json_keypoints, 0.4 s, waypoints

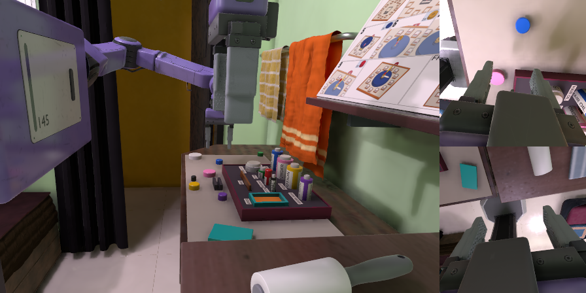R 390 -167 297, 0 0 -100, 0 -100 0, 94. L 463 424 101, 0 0 -100, 99 -11 0, 62. Base. Camera 331 -499 333, 14 96 -25, 99 -14 4
{"right": {"points": [389.9, -167.5, 417.2, 389.9, -110.2, 297.3, 390.1, -224.2, 297.1]}, "left": {"points": [462.8, 424.5, 220.7, 504.0, 419.4, 100.8, 422.0, 428.4, 100.6]}, "base": [0.0, 0.0, 0.000]}

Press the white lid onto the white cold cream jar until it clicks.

{"right": {"points": [389.8, -167.4, 417.2, 389.8, -110.3, 297.3, 390.0, -224.3, 297.1]}, "left": {"points": [393.4, 552.0, 175.5, 433.7, 547.8, 55.3, 351.7, 556.6, 55.8]}}
